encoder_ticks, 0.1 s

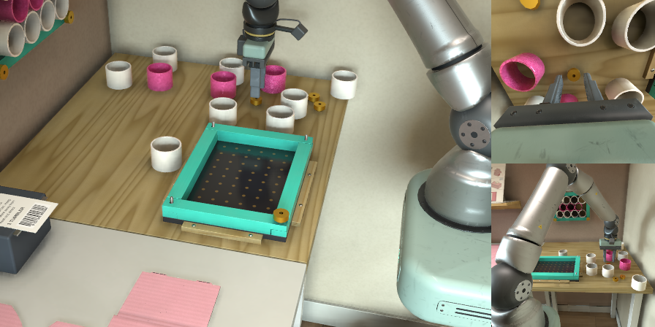R joints 24 38 -17 97 15 48 -48, 479 -323 42, 0 0 -100, 0 100 0, 37. Torso joints 476. Camera 204 1015 747, 18 -81 -55, -97 -23 3
2320,2483,1853,3146,2213,2590,1505,37,476

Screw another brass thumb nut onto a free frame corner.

2320,2486,1854,3151,2215,2580,1504,37,476
